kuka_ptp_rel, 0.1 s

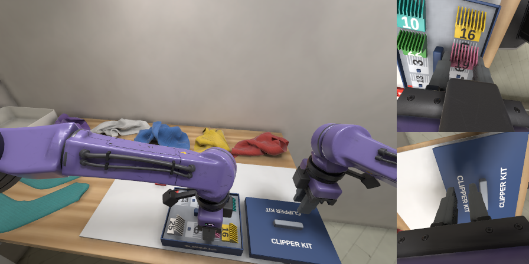R joints 126 80 70 128 -33 -122 12, 380 -300 92, 0 0 -100, -98 20 0, 23. L joints 124 11 74 109 -35 -87 13, 349 -47 69, 0 0 -100, -98 18 0, 40. Torso joints 550. Base. Camera 137 -6 521, 80 -5 -59, -6 -100 0

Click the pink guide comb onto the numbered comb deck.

L: PTP_REL {A1 -0.26, A2 -0.15, A3 -0.34, A4 0.20, A5 -0.62, A6 0.58, A7 0.01}
L: GRIP(29.6)
